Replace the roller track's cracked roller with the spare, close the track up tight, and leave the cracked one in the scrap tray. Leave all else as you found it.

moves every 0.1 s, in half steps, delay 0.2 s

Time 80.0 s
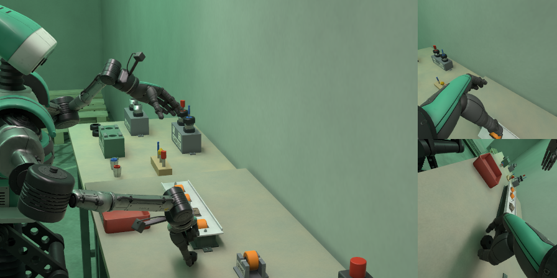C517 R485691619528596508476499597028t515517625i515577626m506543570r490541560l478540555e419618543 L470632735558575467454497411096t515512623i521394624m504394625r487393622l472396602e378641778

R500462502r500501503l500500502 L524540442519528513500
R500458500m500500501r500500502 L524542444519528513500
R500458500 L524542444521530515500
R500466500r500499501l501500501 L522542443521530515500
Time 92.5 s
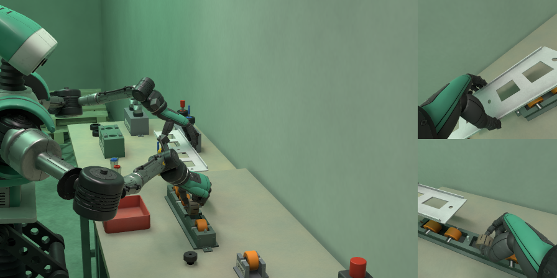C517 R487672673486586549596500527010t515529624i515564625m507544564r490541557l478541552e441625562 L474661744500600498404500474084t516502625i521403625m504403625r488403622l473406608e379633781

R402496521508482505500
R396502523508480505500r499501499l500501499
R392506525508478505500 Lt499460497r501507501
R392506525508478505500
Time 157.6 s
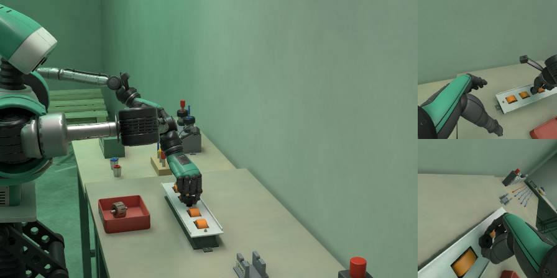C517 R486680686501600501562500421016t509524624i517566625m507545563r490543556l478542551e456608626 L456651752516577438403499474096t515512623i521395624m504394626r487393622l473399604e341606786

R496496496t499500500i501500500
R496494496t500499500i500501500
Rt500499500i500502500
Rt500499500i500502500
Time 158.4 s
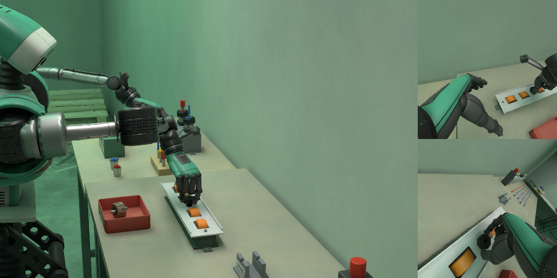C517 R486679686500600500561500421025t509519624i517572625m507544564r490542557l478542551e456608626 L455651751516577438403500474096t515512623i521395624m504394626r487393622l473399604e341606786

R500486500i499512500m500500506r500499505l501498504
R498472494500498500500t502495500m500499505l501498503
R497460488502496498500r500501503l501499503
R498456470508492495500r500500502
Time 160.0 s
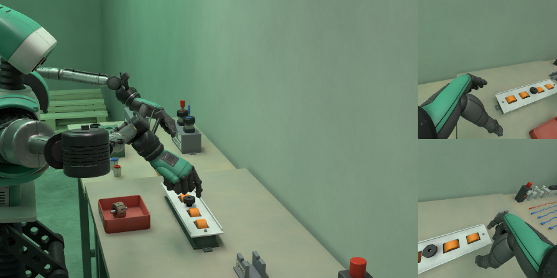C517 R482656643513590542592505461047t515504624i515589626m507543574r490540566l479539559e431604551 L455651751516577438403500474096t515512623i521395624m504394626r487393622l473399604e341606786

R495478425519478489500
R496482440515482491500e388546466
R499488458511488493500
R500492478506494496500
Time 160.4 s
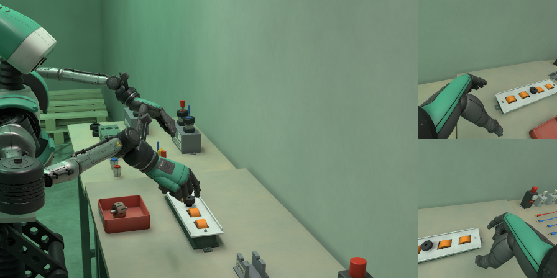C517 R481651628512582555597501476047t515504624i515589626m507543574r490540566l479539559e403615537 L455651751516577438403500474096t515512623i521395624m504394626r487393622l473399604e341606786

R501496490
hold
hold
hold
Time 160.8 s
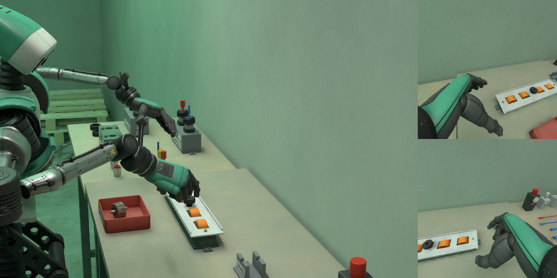C517 R481650625512581558598500479047t515504624i515589626m507543574r490540566l479539559e397617536 L455651751516577438403500474096t515512623i521395624m504394626r487393622l473399604e341606786

hold
hold
R500502502
hold
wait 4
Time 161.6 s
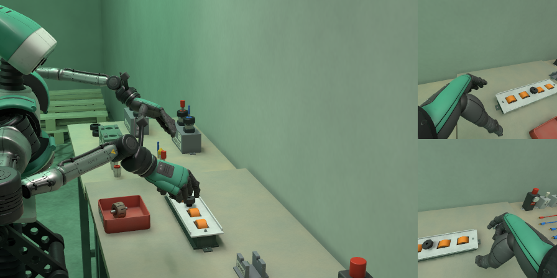C517 R481651626512581558598500479047t515504624i515589626m507543574r490540566l479539559e397617536 L455651751516577438403500474096t515512623i521395624m504394626r487393622l473399604e341606786

hold
hold
hold
hold
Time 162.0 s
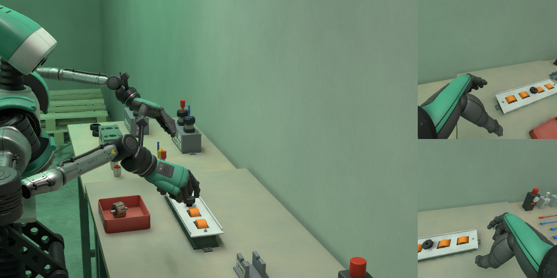C517 R481651626512581558598500479047t515504624i515589626m507543574r490540566l479539559e397617536 L455651751516577438403500474096t515512623i521395624m504394626r487393622l473399604e341606786

hold
hold
hold
hold
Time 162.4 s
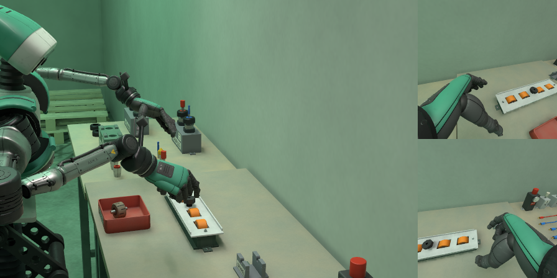C517 R481651626512581558598500479047t515504624i515589626m507543574r490540566l479539559e397617536 L455651751516577438403500474096t515512623i521395624m504394626r487393622l473399604e341606786

done
